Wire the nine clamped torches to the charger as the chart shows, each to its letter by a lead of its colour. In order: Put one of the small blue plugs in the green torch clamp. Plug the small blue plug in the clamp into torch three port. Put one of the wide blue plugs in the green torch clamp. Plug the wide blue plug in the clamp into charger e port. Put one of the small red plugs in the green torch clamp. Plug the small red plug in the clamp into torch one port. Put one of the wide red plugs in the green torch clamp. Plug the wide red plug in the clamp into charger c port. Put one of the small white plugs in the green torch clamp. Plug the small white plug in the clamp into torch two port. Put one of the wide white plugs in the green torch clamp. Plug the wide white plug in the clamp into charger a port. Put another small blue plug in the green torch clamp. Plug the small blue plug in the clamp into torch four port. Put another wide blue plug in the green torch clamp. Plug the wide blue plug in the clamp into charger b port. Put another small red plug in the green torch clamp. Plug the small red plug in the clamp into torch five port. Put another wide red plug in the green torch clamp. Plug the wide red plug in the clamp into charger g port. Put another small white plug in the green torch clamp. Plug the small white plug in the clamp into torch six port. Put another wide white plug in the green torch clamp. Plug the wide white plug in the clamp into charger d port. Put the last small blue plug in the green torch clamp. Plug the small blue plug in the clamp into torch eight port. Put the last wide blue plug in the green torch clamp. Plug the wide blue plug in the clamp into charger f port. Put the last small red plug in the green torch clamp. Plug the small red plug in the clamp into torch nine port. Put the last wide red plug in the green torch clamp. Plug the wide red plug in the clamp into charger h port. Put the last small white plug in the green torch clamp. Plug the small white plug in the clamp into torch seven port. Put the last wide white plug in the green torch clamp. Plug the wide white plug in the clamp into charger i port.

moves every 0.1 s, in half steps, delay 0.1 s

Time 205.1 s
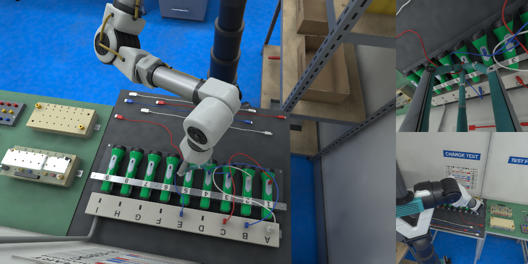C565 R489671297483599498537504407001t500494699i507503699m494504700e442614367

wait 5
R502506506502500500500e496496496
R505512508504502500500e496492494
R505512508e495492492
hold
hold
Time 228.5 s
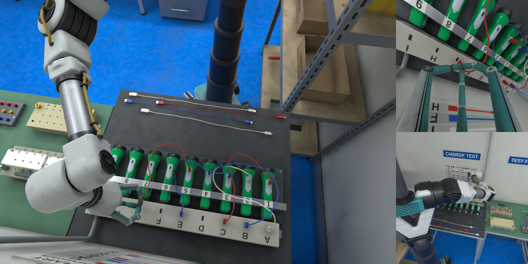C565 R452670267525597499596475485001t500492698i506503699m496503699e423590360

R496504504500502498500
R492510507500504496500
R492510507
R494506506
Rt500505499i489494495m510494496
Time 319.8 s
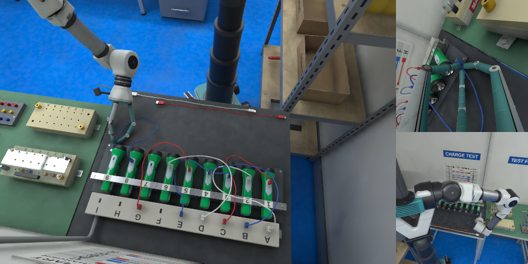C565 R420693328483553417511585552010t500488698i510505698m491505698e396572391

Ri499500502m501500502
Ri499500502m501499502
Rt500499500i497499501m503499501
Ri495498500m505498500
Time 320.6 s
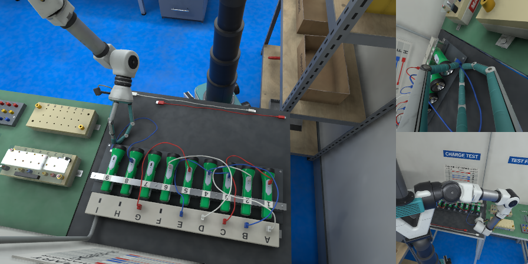C565 R420693329484553417511584552006t500485699i505502701m494503701e396572391

Rt500504499i493497497m507496497
Rt500508498i488493496m509494495
Rt500511497i484491494m513492493
R502496500
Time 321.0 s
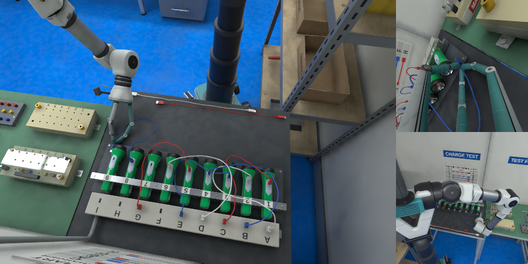C565 R420693328483553417511585552001t500487699i504501699m497501700e396572391

R502492506t500509497m514493494
R503486512
R503480518
R506474522
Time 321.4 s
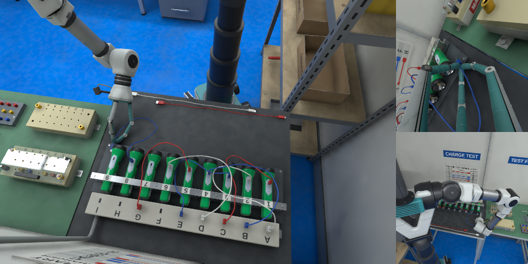C565 R420692329484553417511585552001t500488699i504501700m497500700e396571391

R506472524
R506470526
R503476520
hold
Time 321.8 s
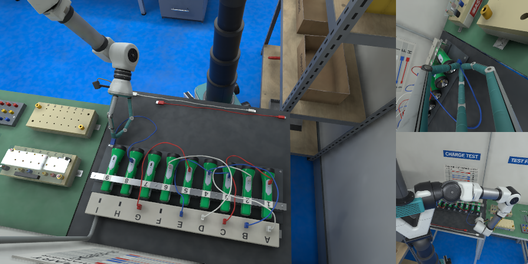C565 R420688333483554417511584552000t500488699i504501700m497500700e396568390

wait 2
R502498502
hold
R504492500500502500500
R516466497505512492500
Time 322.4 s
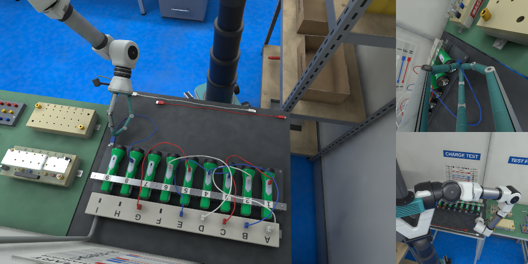C565 R421687334483553417511585552000t500488699i504501700m497500700e395567389

R529434492513522481500
R543410489518532475500
R551400484520536470500
R556402476522536470500
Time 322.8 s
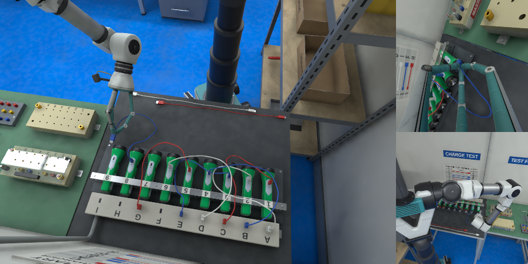C565 R424678333480560423524580555000t500488699i504501700m497500700e396558384

R559410463522538468500
R564420447522538468500
R569430433522538468500
R574438422522538468500
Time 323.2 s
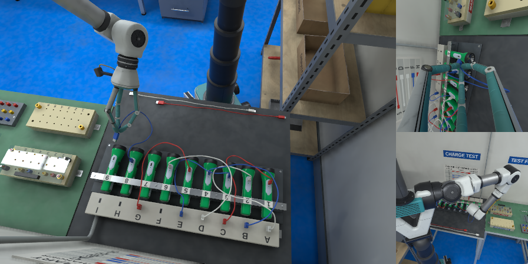C565 R433666327476572435549567557000t500488699i504501700m497500700e400540373

R576444414522536468500
R577448410522536468500
R575452408522536468500
R575458404522538468500e500512494
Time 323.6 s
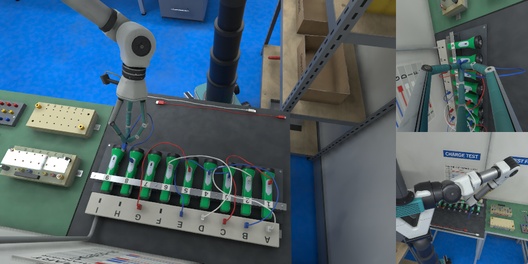C565 R445657312478584450572548550000t500488699i504501700m497500700e403530369

R571466402520536468500e485576511
R558476415518530473500e471652540
R537486435514524479500e469702565
R526492452511520483500e486700559
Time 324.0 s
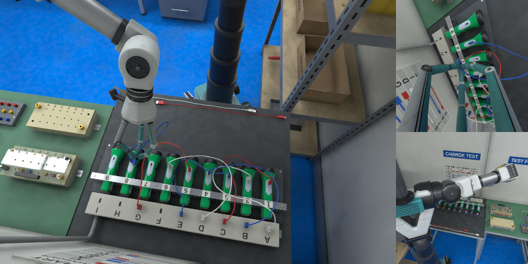C565 R454654300483591462585533541000t500488699i504501700m497500700e401539371

R523496460509516485500t500509497e510660531
R527498456509516487500e526622504
R536500439513520483500e545614481
R544502418514528479500
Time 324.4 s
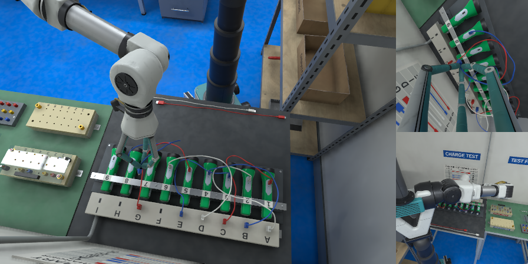C565 R458654293488594468591524535000t500488699i504501700m498500700e400567378

R549504402518532473500
R551510398520536470500
R543518405520536468500
R534528415520536468500t500507498i487494495m512494495
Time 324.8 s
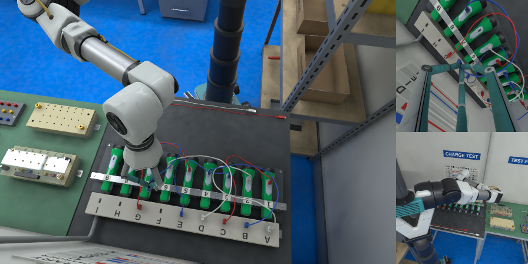C565 R465655279497598479598507520000t500488699i504501700m497500700e412585370

R523540430520536468500t500508497i486493494m513494494
R512550441520536468500i487494494m512494494
R505560454520536470500t500506498i489494495m511495495
R499562464518534473500m510496495
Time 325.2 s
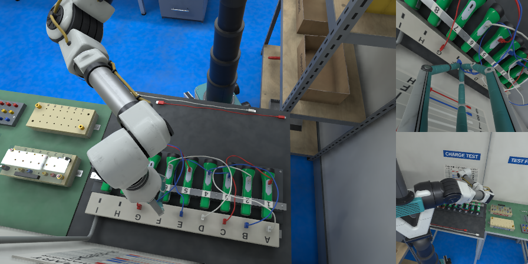C565 R470662268511599490599489500000t500488699i504501700m497500700e425593361

R498548478512524479500m510496496
hold
hold
hold
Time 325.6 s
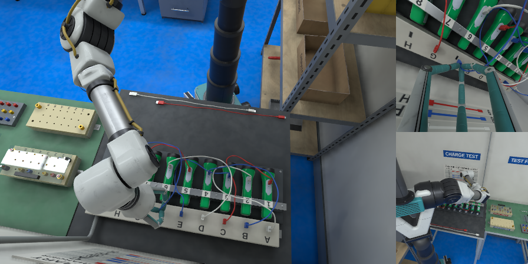C565 R470670264521598495597478486000t500488699i503501700m497500700e431597357

R500498504
hold
hold
hold
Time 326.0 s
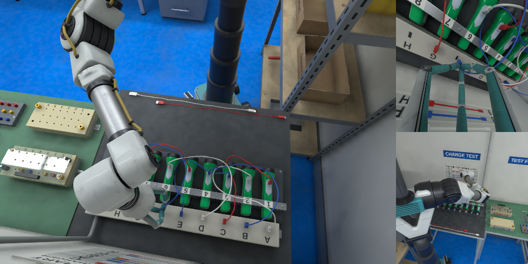C565 R470670264521598495597478486000t500488699i503501700m497500700e431597357

R500496504
R498494506
hold
hold
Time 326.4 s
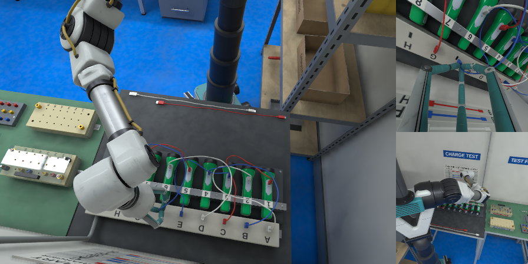C565 R470670264521598495597478486000t500488699i504501700m497500700e431597358

hold
hold
R496504504502502498500
R492510505504502496500
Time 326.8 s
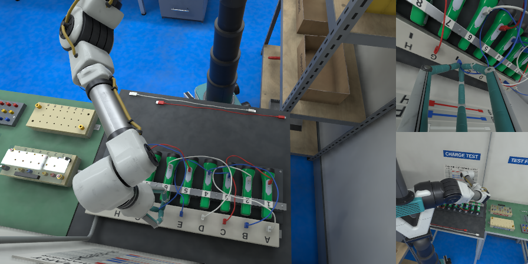C565 R470670264521598495597478486000t500488699i503501700m497500700e431597358

hold
R496504504504502498500
hold
hold
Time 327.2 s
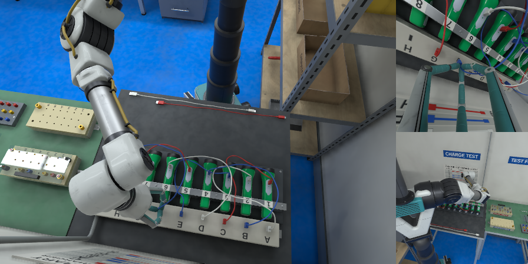C565 R469671265523597497596477485000t500488699i503501700m497500700e431597358

hold
hold
R502498502
R502500502
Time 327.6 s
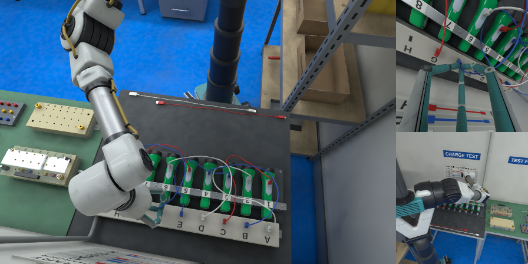C565 R469671265523597497596477484000t500488699i504501700m497500700e431597357

R502504502
R502506502
R502508504500500506500
R504510504501500510500
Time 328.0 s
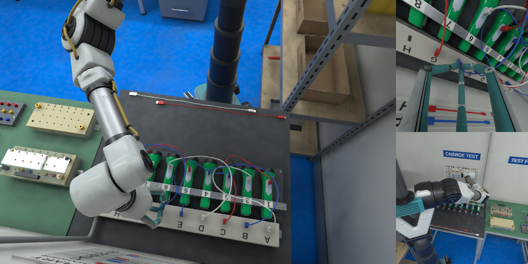C565 R469672265523597497596477484000t500488699i503501700m497500700e432597357

R504514506501500516500
R504516506501500516500t500507498i488493495m512495495
R505518508t500508497i487493494m513494494
R503522508501498508500t500509498i485492494m514493494
